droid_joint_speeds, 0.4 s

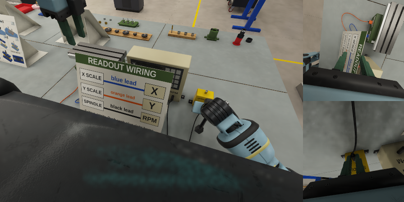R joints 39 23 -52 111 10 -89 55, 474 -110 56, 60 0 -80, 0 100 0, 13. L joints 137 60 -110 105 -75 105 -49, 396 374 368, 1 16 -99, 100 0 1, 40. Torso joints 519. Base. Head 17 54. Camera 79 22 574, 57 18 -80, 30 -95 0

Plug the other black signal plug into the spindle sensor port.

[0.04, -0.02, 0.02, -0.09, 0.04, 0.05, -0.04, 1.00, 0.00, -0.01, 0.00, -0.01, 0.00, 0.00, -0.01, 0.64, 0.000, 0.000, 0.000, 0.000, 0.00, 0.00]
